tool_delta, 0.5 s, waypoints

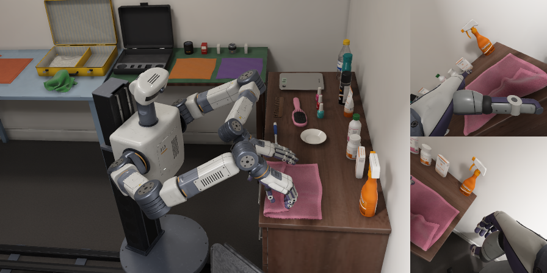R 155 1070 1076, 0 100 0, 99 0 -10, 28, tips 15 25 124, 21 68 125, 4 68 125, -12 69 121, -28 71 109. L 149 1161 1334, 19 98 1, -98 19 12, 96, tips 104 14 77, 26 -143 98, 5 -153 102, -18 -145 97, -38 -124 84. Base. Camera 1240, -5 60 80, 100 8 0

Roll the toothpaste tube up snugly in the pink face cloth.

R500500500t500500500i500500500m500500500r500500501l500500500 L586569522521497501500t515489473i500500499m500500499r500500500l500499498
